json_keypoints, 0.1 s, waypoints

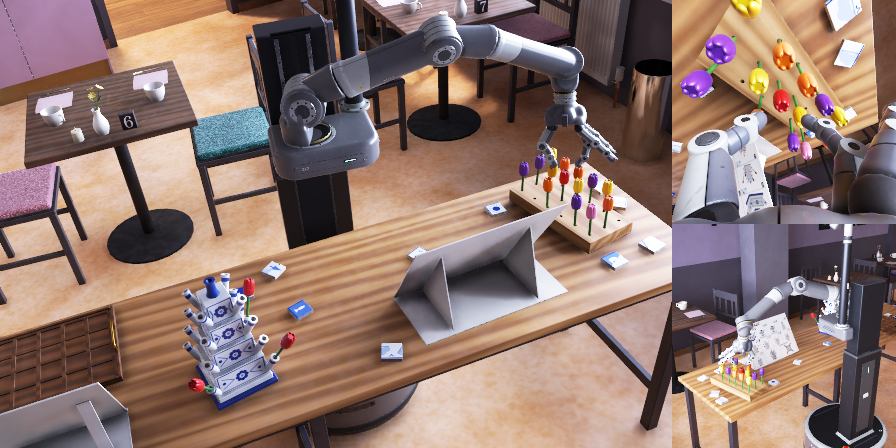R 172 724 179, 26 -1 -97, 44 89 11, 46, tips 0 -36 176, 30 124 157, 0 34 178, -30 125 157. Base. Camera 1730 -144 1296, -79 9 -60, 19 98 -10
{"arm": {"points": [141.6, 725.2, 294.9, 157.8, 694.7, 175.3, 187.0, 753.7, 182.6], "thumb": [0.0, -35.7, 175.9], "index": [30.3, 124.5, 157.0], "middle": [0.0, 33.8, 178.3], "ring": [-30.3, 124.8, 156.9]}, "base": [0.0, 0.0, 0.000]}

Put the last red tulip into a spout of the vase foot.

{"arm": {"points": [142.6, 725.7, 290.4, 159.0, 696.7, 170.4, 187.9, 755.7, 178.4], "thumb": [0.0, -35.5, 175.8], "index": [30.3, 124.4, 157.1], "middle": [0.0, 33.9, 178.2], "ring": [-30.3, 124.9, 157.2]}}
